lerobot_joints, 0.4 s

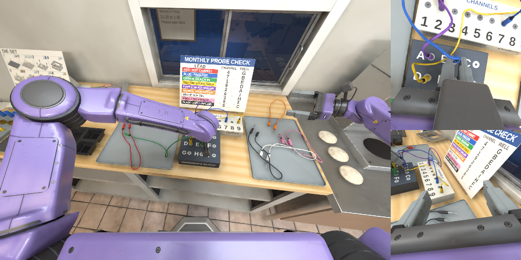R joints 130 83 42 82 11 -70 95, 566 -414 224, 52 81 -28, 85 -46 25, 94. L joints 115 13 66 109 -87 -77 119, 502 -38 119, 57 -6 -82, -10 -99 0, 12. Torso joints 826. Base. Head 0 52. Camera 126 -1 596, 62 0 -78, 0 -100 0
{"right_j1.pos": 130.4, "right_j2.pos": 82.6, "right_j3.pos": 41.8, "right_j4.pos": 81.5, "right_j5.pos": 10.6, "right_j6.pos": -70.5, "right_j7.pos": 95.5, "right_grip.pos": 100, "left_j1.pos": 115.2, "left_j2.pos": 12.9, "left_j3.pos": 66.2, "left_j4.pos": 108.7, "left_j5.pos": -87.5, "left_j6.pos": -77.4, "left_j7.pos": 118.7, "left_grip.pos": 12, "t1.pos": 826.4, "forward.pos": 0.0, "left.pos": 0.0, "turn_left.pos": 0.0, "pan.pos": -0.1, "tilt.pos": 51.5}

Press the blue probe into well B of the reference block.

{"right_j1.pos": 130.4, "right_j2.pos": 82.6, "right_j3.pos": 41.8, "right_j4.pos": 81.5, "right_j5.pos": 10.6, "right_j6.pos": -70.5, "right_j7.pos": 95.4, "right_grip.pos": 100, "left_j1.pos": 114.2, "left_j2.pos": 12.5, "left_j3.pos": 65.3, "left_j4.pos": 108.5, "left_j5.pos": -88.9, "left_j6.pos": -76.8, "left_j7.pos": 119.3, "left_grip.pos": 0, "t1.pos": 826.3, "forward.pos": 0.0, "left.pos": 0.0, "turn_left.pos": 0.0, "pan.pos": -0.1, "tilt.pos": 51.4}
